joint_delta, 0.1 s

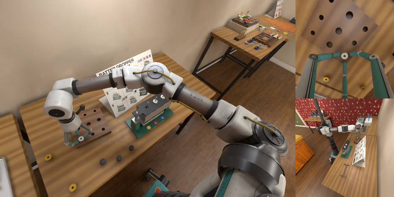R joints 95 -3 -110 53 -74 76 62, 591 149 915, 0 0 -100, -99 14 0, 38, tips 0 -25 199, 22 12 199, -22 13 199. Torso joints 380. Base. Camera 216 175 1627, 34 -53 -78, -73 -67 13

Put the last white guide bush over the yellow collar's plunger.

R487497495493495491499499i500500500m500500500 B500500500
